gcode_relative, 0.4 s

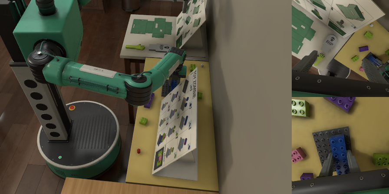R 633 -47 43, 2 7 -100, 100 -9 1, 31. L 663 272 325, 0 0 -100, 35 -94 0, 110. Camera 486 -1035 1061, 0 66 -75, 100 0 0

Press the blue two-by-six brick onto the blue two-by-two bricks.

T1 G91 G1 X1.3 Y0.5 Z15.5 A0.0 B0.0 C0.0 S0.0
T2 G91 G1 X1.4 Y0.3 Z-0.9
